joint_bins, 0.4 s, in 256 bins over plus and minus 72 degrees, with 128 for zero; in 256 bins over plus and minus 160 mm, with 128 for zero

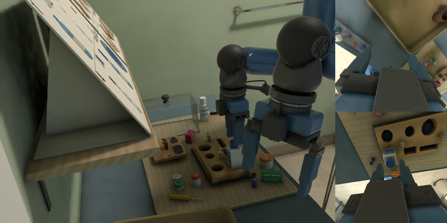R joints 1 0 108 0 -107 20, 429 -222 932, 0 0 -100, -35 -94 0, 41. L joints -14 28 90 0 -106 26, 612 85 1054, 20 -5 -98, 20 -98 9, 94. Torso joints 796. Base. Camera 990 422 1412, -44 -80 -41, -84 53 -12

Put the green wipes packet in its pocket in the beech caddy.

121 114 142 128 128 155 95 128 128 128 128 128 128 255 128 128 128 128
